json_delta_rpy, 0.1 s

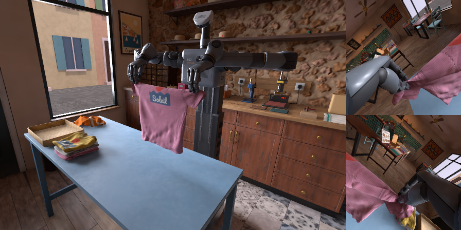R 518 -171 442, 19 1 -98, 98 8 19, 0, tips 16 39 125, 24 52 126, 6 51 126, -13 48 121. L 522 206 438, 17 -1 -99, -98 11 -17, 0, tips 16 -35 125, 24 -51 125, 6 -51 125, -13 -48 121. Base. Camera 1202 617 562, -76 -58 -30, -61 79 2

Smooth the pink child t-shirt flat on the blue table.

{}
